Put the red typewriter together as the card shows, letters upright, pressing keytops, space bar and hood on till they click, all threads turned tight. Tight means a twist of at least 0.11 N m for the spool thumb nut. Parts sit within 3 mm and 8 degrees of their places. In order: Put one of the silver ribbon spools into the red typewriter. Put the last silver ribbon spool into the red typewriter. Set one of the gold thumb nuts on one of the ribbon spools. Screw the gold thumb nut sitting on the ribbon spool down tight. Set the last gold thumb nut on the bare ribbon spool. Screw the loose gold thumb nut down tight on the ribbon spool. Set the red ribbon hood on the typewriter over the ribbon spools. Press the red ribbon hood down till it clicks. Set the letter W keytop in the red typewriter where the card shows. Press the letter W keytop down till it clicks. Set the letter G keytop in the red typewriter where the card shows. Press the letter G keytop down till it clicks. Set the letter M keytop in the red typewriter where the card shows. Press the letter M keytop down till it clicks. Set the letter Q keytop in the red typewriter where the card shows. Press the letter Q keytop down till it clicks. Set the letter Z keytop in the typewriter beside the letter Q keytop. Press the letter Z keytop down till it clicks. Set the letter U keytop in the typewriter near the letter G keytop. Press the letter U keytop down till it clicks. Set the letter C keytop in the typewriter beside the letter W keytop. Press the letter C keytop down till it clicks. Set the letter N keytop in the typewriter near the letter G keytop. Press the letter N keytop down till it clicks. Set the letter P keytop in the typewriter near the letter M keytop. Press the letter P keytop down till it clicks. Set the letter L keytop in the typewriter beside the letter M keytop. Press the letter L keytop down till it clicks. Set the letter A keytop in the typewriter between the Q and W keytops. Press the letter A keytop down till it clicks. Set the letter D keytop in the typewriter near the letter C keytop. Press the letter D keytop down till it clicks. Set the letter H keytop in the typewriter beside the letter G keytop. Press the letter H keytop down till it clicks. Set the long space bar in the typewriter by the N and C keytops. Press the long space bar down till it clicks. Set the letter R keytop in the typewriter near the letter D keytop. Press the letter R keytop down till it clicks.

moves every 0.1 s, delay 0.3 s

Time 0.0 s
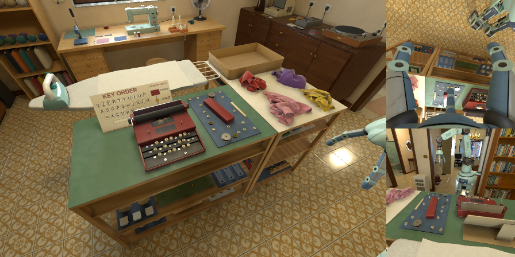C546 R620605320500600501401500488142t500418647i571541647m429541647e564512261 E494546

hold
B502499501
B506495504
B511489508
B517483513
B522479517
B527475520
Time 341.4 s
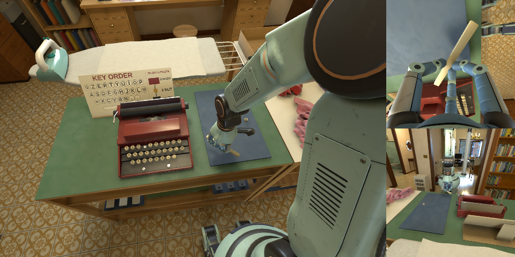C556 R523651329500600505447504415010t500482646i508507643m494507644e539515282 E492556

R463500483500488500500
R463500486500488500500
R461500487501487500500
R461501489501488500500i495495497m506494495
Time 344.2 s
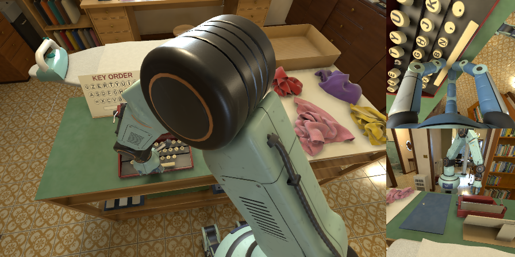C556 R461662311502599510513510401009t500482646i507507643m494507643e504530282 E492556

R500501500500501500500t500501500i499500500m501500500
Rt500498500i502501500m498501500
Rt500496500i503502500m497502500
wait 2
Rt500501500i504501501m494502501
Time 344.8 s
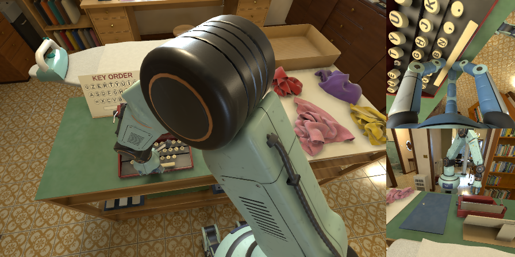C556 R461662311502599510512510401012t500480646i508508643m493508644e504530282 E492556

R500499500500499500500i503501501
R500496500
R500494501t500499500i504501502m496501501
R503492503497499500500i505501502m496500501
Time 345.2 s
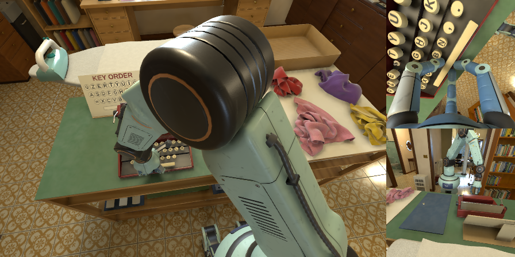C556 R461663311502599510512510401020t500479646i513509644m487510645e504530282 E492556

R505491505494499501500i505501502m496500501
R506492506494499501500m497500501
R506494506494498501500
hold
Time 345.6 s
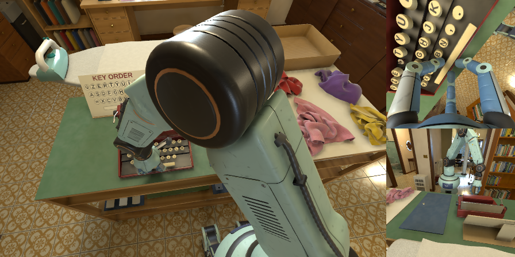C556 R462659312501600506513506401025t500478646i517510646m483511646e507528282 E492556

Ri501500500
R500500500
hold
Rt500504500i497498500m503498500
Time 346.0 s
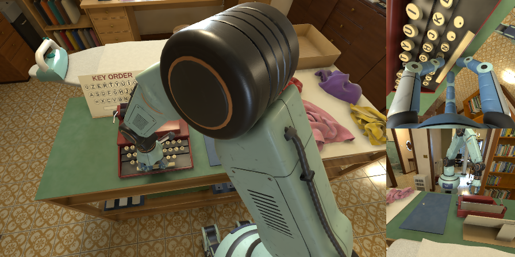C556 R463658313500600500515500401028t500478646i519511646m481511646e509528284 E492556

hold
R500501499t500504500i496498500m504498500
Rt500504500i496498500m504498500
R500501499t500504500
R499501499t500504500i496498500m504498500
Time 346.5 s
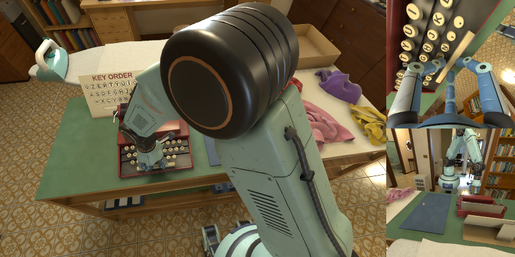C556 R463658313500600500515500401021t500481646i516509646m484509646e509528283 E492556

R499502499t500504500i496498500m504498500
Rt500504500i496498500m504498500
Rt500504500i496498500m504498500
R500501500t500504500i496498500m504497500
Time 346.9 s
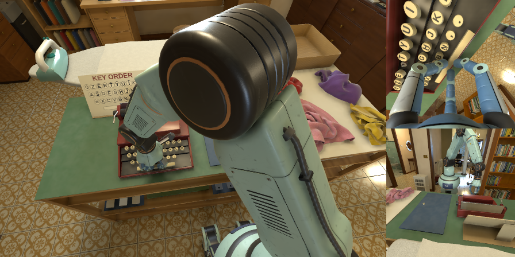C556 R463658313500600500515500401011t500486646i512507646m488507646e508528284 E492556

Rt500504500i496498500m504497500
R500503499t500504500i496497500m504497500
R500505499t500504500i496497500m504498500
R500507500t500502499i496498498m504498498
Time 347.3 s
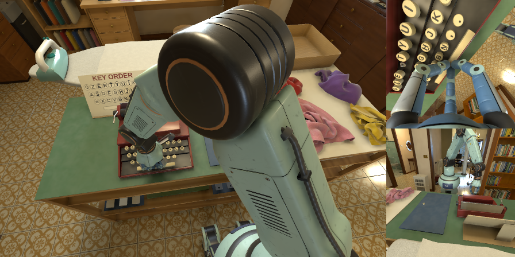C556 R463659313500600500515500401002t500491646i508505647m492504647e508528284 E492556

R500510500t500505498i494497497m506497497
R500512501
R500513501
R500514501t500508496i490495495m510495495
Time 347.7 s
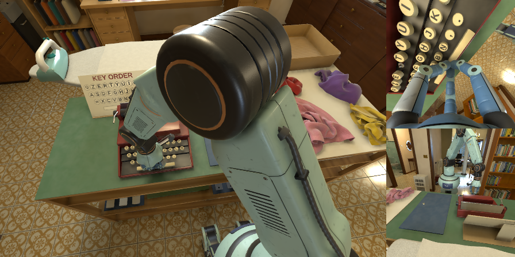C556 R463660313500600501515501401000t500492647i506503646m494503646e507529284 E492556

Rt500512493i486492491m515492491
hold
Ri486492492
R500512500m514492492
R500507500t500506496i492496495m508496495
R501501501499501500500t500496499i503502500m497502500
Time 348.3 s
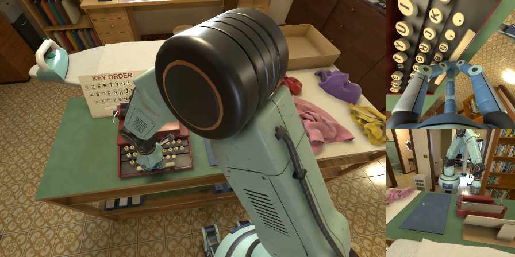C556 R462660313500600501515501401000t500493647i506503645m495503645e507529285 E492556

R507488503499506500500t500488500i511507501m489507501
R517477505500513500500i511507501m489507501
R534478510501519500500
R549488515500523500500
R558495519500525499500t500499500
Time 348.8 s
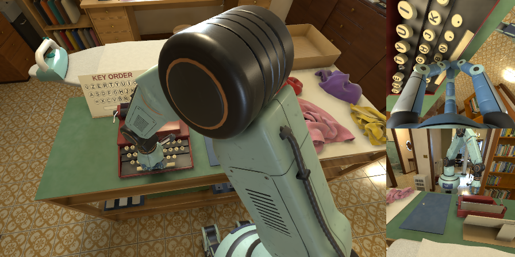C556 R465656313500600500509500400011t500485646i511506646m489506646e512525283 E492556

R559499520500525499500
R559500523500526499500
R558500525500526499500
R557500528500526499500
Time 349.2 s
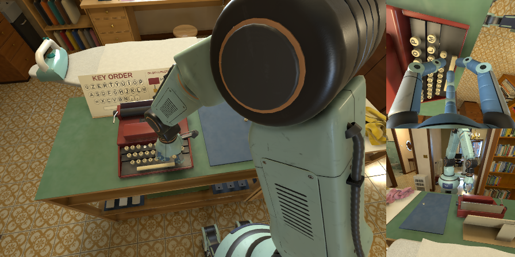C556 R487652321500600500474500404023t500480646i517510646m483510646e525520283 E492556

R555500531500526499500
R553500534500526499500
R552500536500526499500
R551500538501526499500
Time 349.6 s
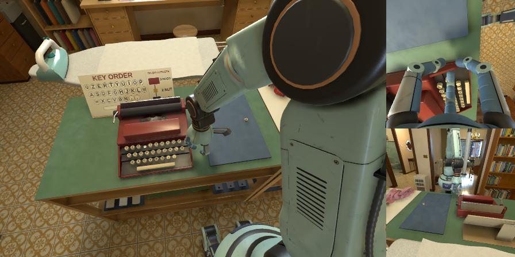C556 R512652333500600500438499421024t500480646i518510646m483510646e536519288 E492556

R550501540501526499500
R549501542500526499500
R548501542500525499500
R547502543501525499500
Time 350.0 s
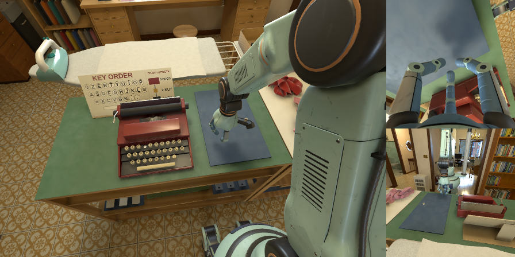C556 R535651349499600500412499452024t500480646i518510646m483510646e545523295 E492556

R543504540501524499500
R533511531501521499500
R521519521501516500500
R510519510500510500500
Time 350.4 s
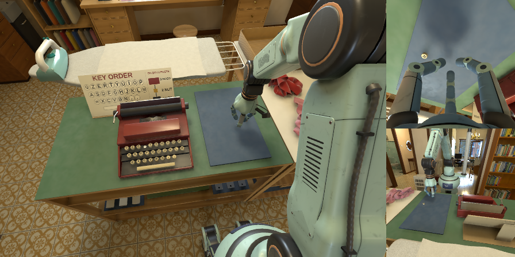C556 R555652367500600500401500488024t500480646i518510646m483510646e554531306 E492556

R503514503500505499500
R500507500
hold
hold
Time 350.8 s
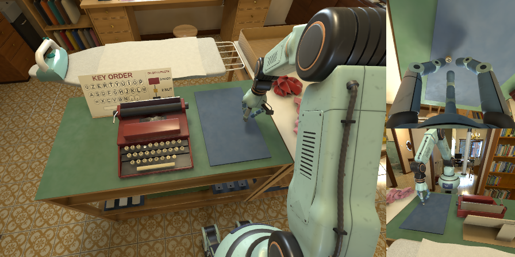C556 R563659375500600499400500510024t500480646i518510646m483510646e557539312 E492556

R500506501
R500511502
R500512503500501500500
R501511502
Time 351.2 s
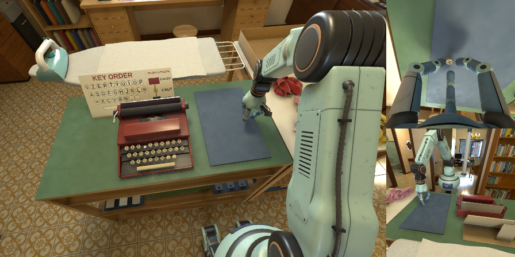C556 R563660375500600500401500511024t500480646i518510646m483510646e557539313 E492556

R501508502
R500505501
R500503500
hold
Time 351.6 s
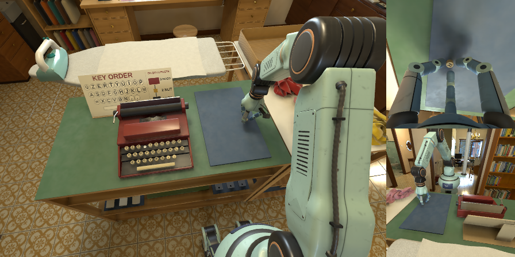C556 R564665376500600500401500511024t500480646i518510646m483510646e557542315 E492556

hold
Rt500505500i496498500m504498500
hold
Rt500505500i496498500m504498500
R500500500500501500500t500505500i496498500m504498500
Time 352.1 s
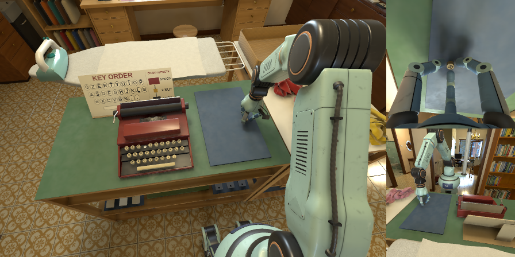C556 R564666376500600500401500511023t500480646i517510646m483510646e557543315 E492556

Rt500505500i496498500m504497500
Rt500499500i498499500m500499500
R500501500500499500500t500501499i498499499m502498499
Rm502498498
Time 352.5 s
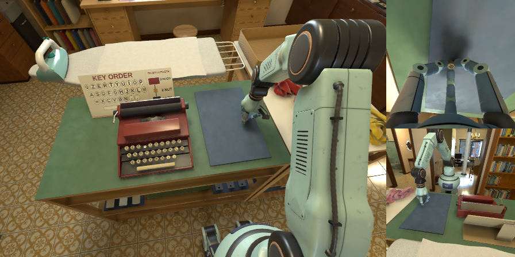C556 R564666376500600500401500512013t500486647i513508647m487508647e557543315 E492556

Ri499499499
Rm502499499
R500500500
R500497500
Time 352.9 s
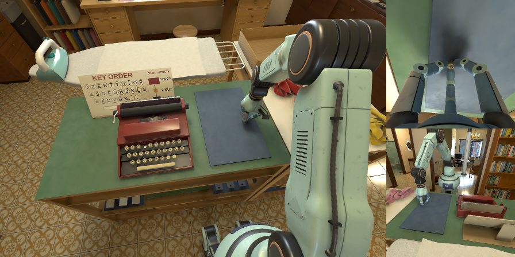C556 R564666376500600500401500511013t500486647i513508647m487507647e557543315 E492556

R500492500
R499485500501502500500
R498479498501505500500
R494473494501507500500
R488471488501509501500
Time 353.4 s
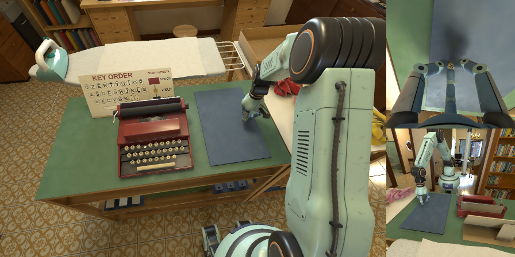C556 R564663376500600500401500512013t500486647i513508647m487508647e557541313 E492556

R482474482501510501500
R478480478501511500500
R475486476501511500500
R472491474501510501500
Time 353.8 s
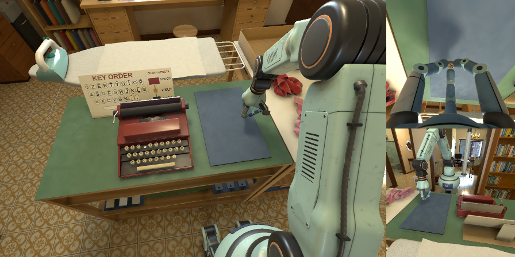C556 R559651371500600502403499525013t500486647i513508647m487508647e554531305 E492556

R471494474501510501500
R471497474501511501500
R472499475501511501500
R471500475501510501500
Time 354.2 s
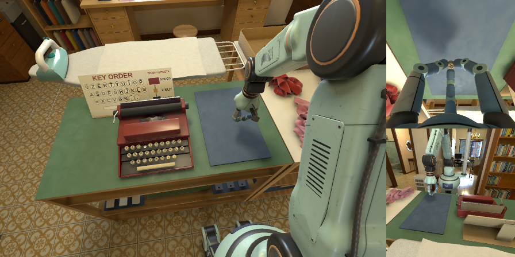C556 R547647360500600505409498541013t500486647i513508647m487508647e549523296 E492556

R469500476501510501500
R469500477501510502500
R468500478501511502500
R467500479501511501500
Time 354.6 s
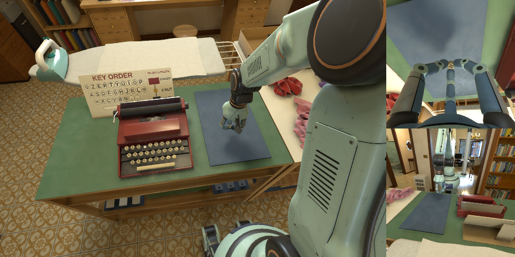C556 R534646349500600507416496555013t500486647i513508647m487508647e544518289 E492556

R466500481501510501500
R466500482501510502500
R465500484501511502500
R464500486501511502500
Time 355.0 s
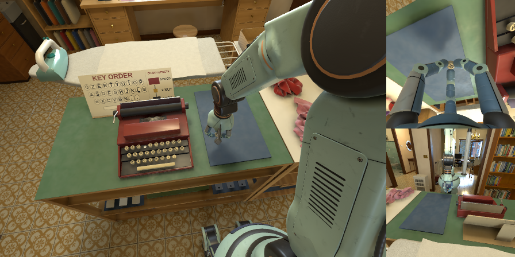C556 R520646340499600509426493567013t500486647i513508647m487508647e539516284 E492556

R463500489501510502500
R462500490501510502500
R462500492501511502500
R462500494501511502500
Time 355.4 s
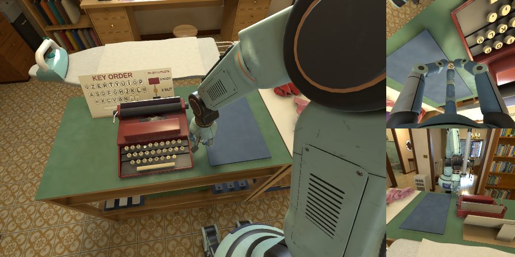C556 R504646333499599511438490578013t500486647i513508647m487508647e534516281 E492556

R461500497501510502500
R462500499501510502500
R462501500501511502500
R461500501501511503500
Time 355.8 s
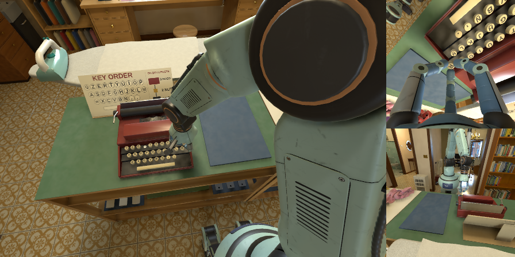C556 R487646330499599513452488587013t500486647i513508647m487508647e526518281 E492556

R461500503501510503500
R461500504501510502500
R463501505501510502500
R464501506502510502500
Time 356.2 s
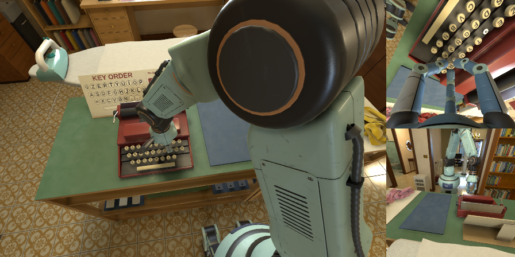C556 R470646331498599515467485593013t500486647i513508647m487508647e517522283 E492556

R470501505501508502500
R476502503501506502500
R486504502501504502500
R495505501
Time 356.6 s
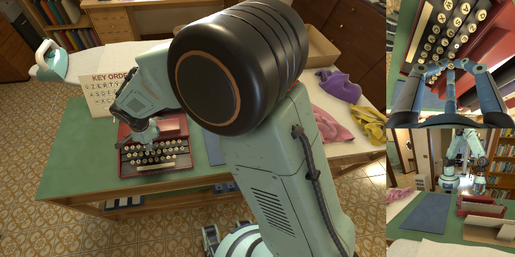C556 R455647333498599517481483597013t500486647i513508647m487508647e509528284 E492556

R499504501
hold
R500500500
hold
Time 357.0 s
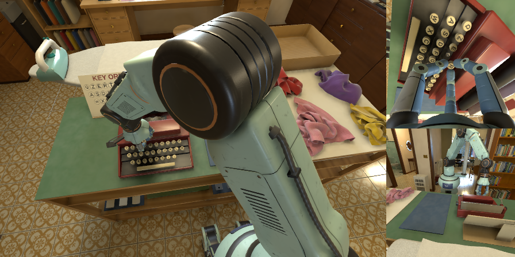C556 R450648333497598517485482597013t500486647i513508647m487508647e506530285 E492556

R500501500
R499505499499500500500
R499510498498500499500
R499511497498500499500
R498509497498500500500
R499506499
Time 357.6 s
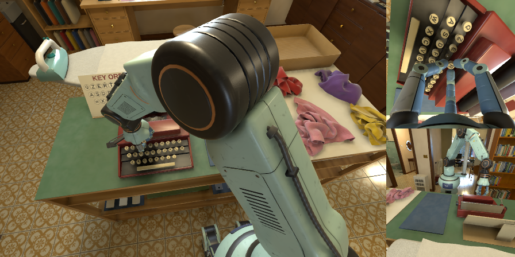C556 R450650333497599516485483597013t500486647i513508647m487508647e505532286 E492556

R500504500
R500502499
hold
R500501500
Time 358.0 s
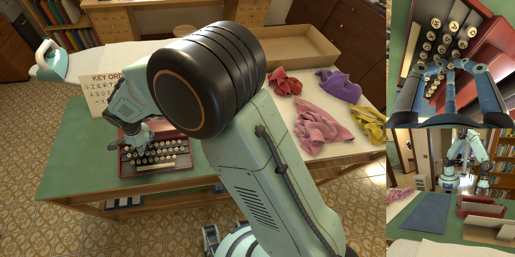C556 R450653332498599514485486598013t500486647i513507647m487507647e504533287 E492556

hold
hold
hold
R500500500
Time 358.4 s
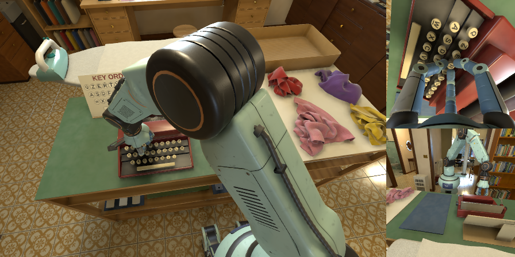C556 R450654332498599514485485598013t500486647i513507647m487508647e504533287 E492556

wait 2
Rm501500500
R500500500499501500500t500499500i500500501m501500500
R500499500t500498500i502501500m498501500
R500499500500500500500t500496500i503502500m497501500
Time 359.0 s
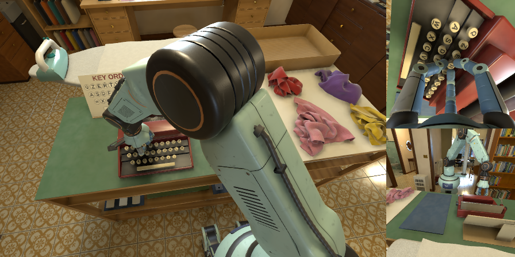C556 R450654332498599514485485598013t500486647i513507647m487508647e504533287 E492556

R500497500501499500500m497501500
R499495500i501501500
R499495500502500500500
R500496500
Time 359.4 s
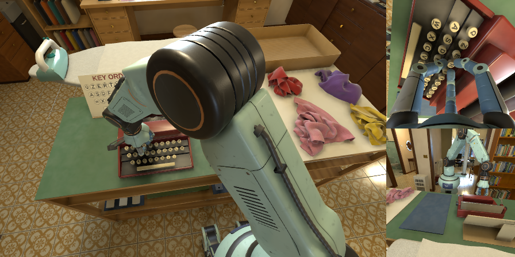C556 R450653332498599514485486598018t500483647i515508647m486509647e504533286 E492556

R500498500501500500500
R500500500501500500500
hold
hold
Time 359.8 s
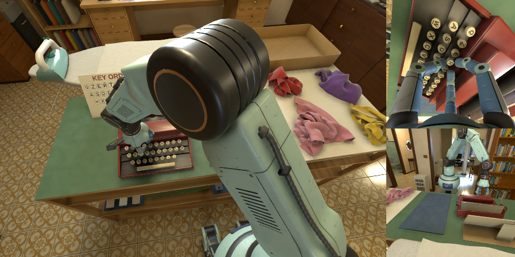C556 R450651332498599516485484598020t500482647i516509647m484509647e505532286 E492556

R500500500500498500500t500506500i495497500m505497500
R500501500499496500500
R500502500498495500500t500502499i499499499m502499499
R500502500498495500500t500508497i490494495m510494495
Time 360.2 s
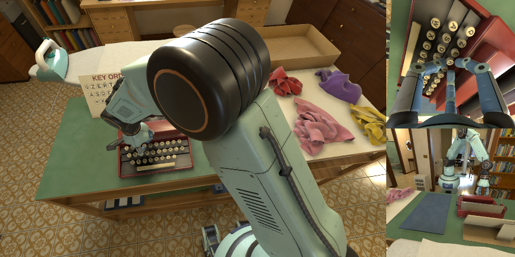C556 R450651332498599517484483597020t500482647i515509647m485509647e505532285 E492556

R500502501499495500500t500501500i499499500m501499500
R500502501499496500500i500500501
R500502500
R500502500
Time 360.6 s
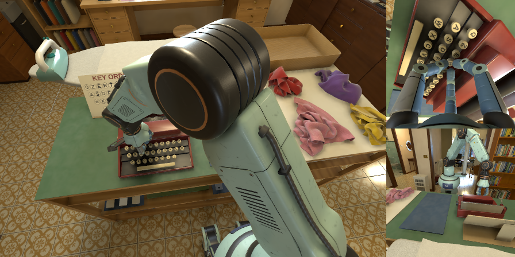C556 R449652332496599514477485596004t500490645i508505645m492505645e505532286 E492556

R500502500
hold
R500501500
hold
